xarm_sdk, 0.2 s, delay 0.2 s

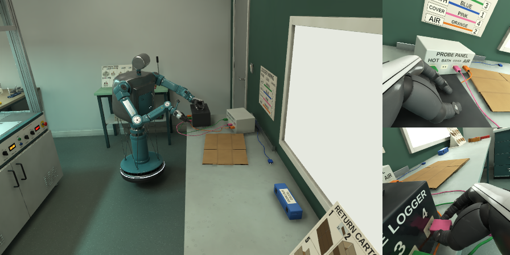R 661 -86 54, 68 44 -59, 55 -84 1, 9, tips 14 31 124, 16 64 126, 7 45 63. L 731 -13 134, 46 -72 -52, -85 -53 -1, 9, tips 18 -30 124, 17 -65 125, 7 -43 72. Base. Camera 1735 -1848 867, -47 79 -39, 87 49 -5
right.set_servo_cartesian([660.6, -85.9, 54.0, 178.6, -53.9, 34.3])
right.set_gripper_position(77)
right.move_thumb(14.5, 30.7, 124.0)
right.move_index(16.1, 63.6, 125.9)
right.move_middle(6.9, 45.1, 62.6)
left.set_servo_cartesian([731.1, -12.7, 133.6, -178.7, -58.7, -59.2])
left.set_gripper_position(83)
left.move_thumb(17.8, -29.9, 123.9)
left.move_index(16.8, -65.2, 125.2)
left.move_middle(6.5, -43.3, 72.4)
base.move(0.0, 0.0, 0.0)

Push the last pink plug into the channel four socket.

right.set_servo_cartesian([668.1, -81.1, 52.3, 178.5, -53.9, 34.6])
right.set_gripper_position(1)
right.move_thumb(19.2, 63.8, 109.8)
right.move_index(21.4, 28.7, 109.0)
right.move_middle(6.9, 45.1, 62.7)
left.set_servo_cartesian([731.1, -14.3, 123.0, -180.2, -57.8, -58.0])
left.set_gripper_position(94)
left.move_thumb(15.2, -28.5, 124.2)
left.move_index(15.7, -65.2, 125.4)
left.move_middle(6.5, -43.3, 73.4)
base.move(0.0, -0.1, 0.0)
